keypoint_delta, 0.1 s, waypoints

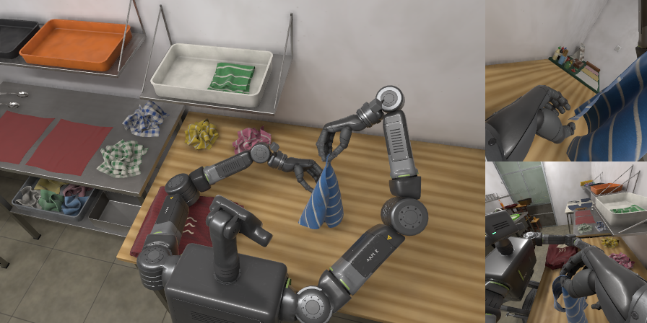R 147 903 721, -34 71 -62, -88 0 48, 0, tips 15 44 122, 22 56 125, 4 56 125, -13 52 122, -27 54 109. L 133 1142 789, 43 41 -80, -88 0 -47, 26, tips 15 -28 123, 21 -69 125, 4 -70 125, -13 -70 122, -28 -72 109. Base. Camera 1293, -8 78 63, 99 10 0

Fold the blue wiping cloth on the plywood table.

R500500500500500500500500500t502513494i499490496m500495498r500500500l500501500 L509502483502500501494500495t500500501i500500500m500502500r500501500l500502500 B500500500
